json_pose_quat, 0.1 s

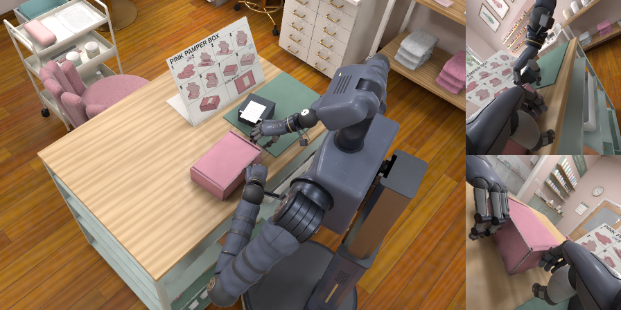R 382 -184 886, 31 21 -93, 77 51 38, 31, tips 15 24 124, 21 70 125, 4 70 125, -12 71 122, -27 73 109. L 296 -42 877, 11 -28 -95, -35 89 -31, 36, tips 15 -21 124, 21 -72 125, 4 -73 125, -12 -73 121, -27 -75 109. Base. Camera -40 767 2233, 29 -51 -81, -85 -53 3
{"right": {"position": [0.382, -0.184, 0.886], "rotation": [0.091, 0.465, 0.865, 0.168], "gripper": 0.031, "thumb": [0.015, 0.024, 0.124], "index": [0.021, 0.070, 0.125], "middle": [0.004, 0.070, 0.125], "ring": [-0.012, 0.071, 0.122], "little": [-0.027, 0.073, 0.109]}, "left": {"position": [0.296, -0.042, 0.877], "rotation": [0.028, -0.185, 0.971, -0.152], "gripper": 0.036, "thumb": [0.015, -0.021, 0.124], "index": [0.021, -0.072, 0.125], "middle": [0.004, -0.073, 0.125], "ring": [-0.012, -0.073, 0.121], "little": [-0.027, -0.075, 0.109]}, "base": [0.000, 0.000, 0.000]}

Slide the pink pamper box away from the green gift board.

{"right": {"position": [0.391, -0.177, 0.886], "rotation": [0.090, 0.461, 0.867, 0.168], "thumb": [0.015, 0.024, 0.125], "index": [0.021, 0.069, 0.125], "little": [-0.027, 0.072, 0.109]}, "left": {"position": [0.309, -0.039, 0.877], "rotation": [0.029, -0.187, 0.970, -0.152], "gripper": 0.037, "thumb": [0.015, -0.021, 0.125], "middle": [0.004, -0.072, 0.125], "ring": [-0.012, -0.074, 0.121], "little": [-0.027, -0.076, 0.109]}}
